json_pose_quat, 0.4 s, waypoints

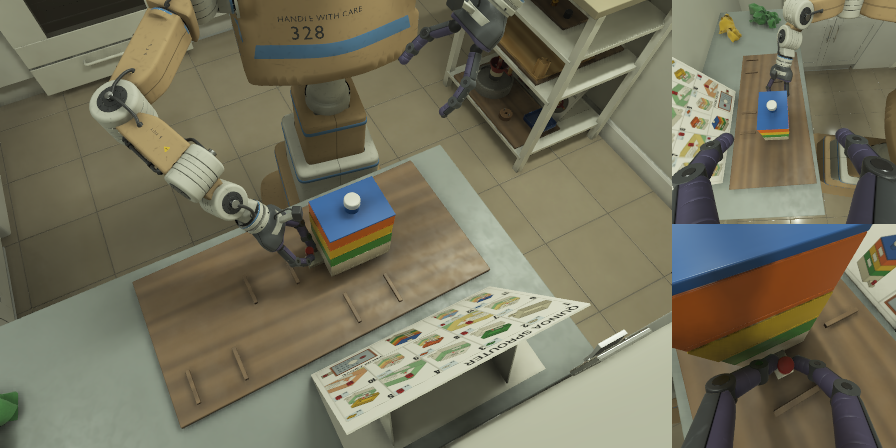R 506 -175 74, 19 57 -80, 95 -32 0, 11, tips 0 -12 145, 0 15 146. L 427 60 403, 11 -65 -75, -99 -16 0, 112, tips 0 65 146, 0 -64 147. Base. Camera 960 -238 988, -47 13 -87, 27 96 -1
{"right": {"position": [0.506, -0.175, 0.074], "rotation": [0.185, -0.770, -0.554, -0.257], "gripper": 0.011, "thumb": [0.000, -0.012, 0.145], "index": [0.000, 0.015, 0.146]}, "left": {"position": [0.427, 0.060, 0.403], "rotation": [0.227, 0.713, -0.607, 0.270], "gripper": 0.112, "thumb": [0.000, 0.065, 0.146], "index": [0.000, -0.064, 0.147]}, "base": [0.000, 0.000, 0.000]}

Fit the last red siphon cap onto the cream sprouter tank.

{"right": {"position": [0.505, -0.172, 0.063], "rotation": [0.182, -0.773, -0.555, -0.248], "gripper": 0.000, "thumb": [0.000, 0.001, 0.139], "index": [0.000, -0.006, 0.136]}, "left": {"position": [0.427, 0.061, 0.403]}}
